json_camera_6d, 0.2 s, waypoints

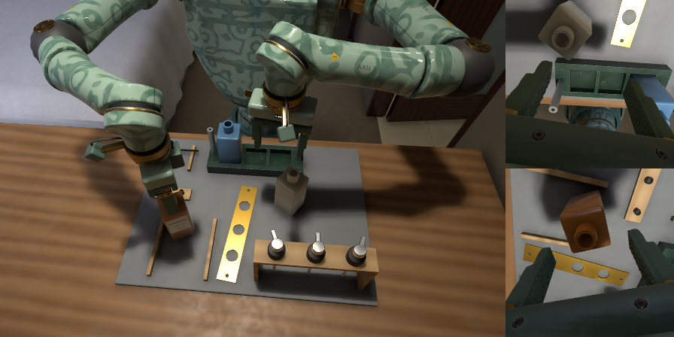R -163 42 623, 1 58 81, -34 -76 55, 76. L 52 -44 641, 1 57 82, -97 -19 14, 75. Base. Camera 695, -1 -58 -82
{"right": {"position": [-0.163, 0.042, 0.623], "rotation": [-0.940, 0.283, -0.193, -0.342, -0.761, 0.551], "gripper": 0.076}, "left": {"position": [0.052, -0.044, 0.641], "rotation": [-0.238, 0.797, -0.555, -0.971, -0.189, 0.145], "gripper": 0.075}, "base": [0.000, 0.000, 0.000]}

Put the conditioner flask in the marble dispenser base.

{"right": {"position": [-0.162, 0.042, 0.622], "rotation": [-0.939, 0.284, -0.193, -0.343, -0.760, 0.553], "gripper": 0.076}, "left": {"position": [0.077, -0.021, 0.637], "rotation": [-0.582, 0.672, -0.459, -0.813, -0.472, 0.340], "gripper": 0.076}, "base": [0.000, 0.000, 0.000]}
